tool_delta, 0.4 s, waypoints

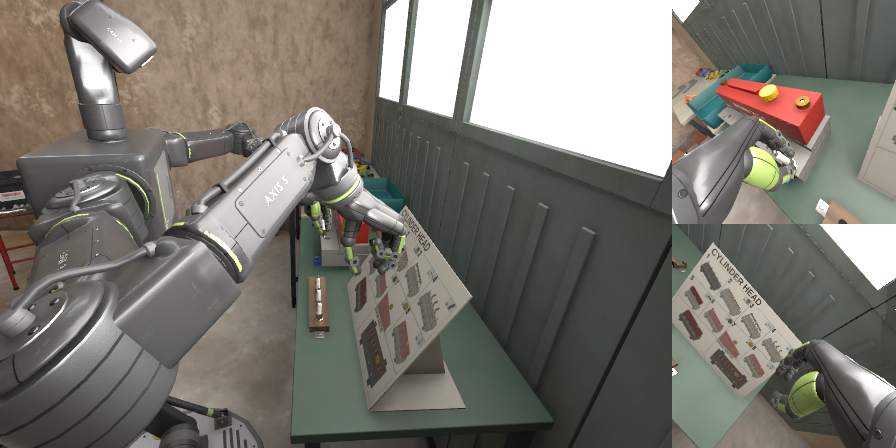R 60 267 452, -1 100 0, 94 1 34, 25, tips 15 27 124, 24 67 126, 6 67 125, -10 40 66, -21 39 60. L -23 432 945, 25 96 -11, -49 3 -87, 9, tips 15 -32 124, 24 -54 125, 6 -57 126, -10 -43 56, -22 -42 51. Base. Camera 1403, 1 40 92, 100 -3 0

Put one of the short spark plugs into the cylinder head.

R500500500500500500501t500500500i500500500m500501500r500500500l500500500 L481452498509498467491t500488496i499504499m500507497r500500500l501500500 B500500500
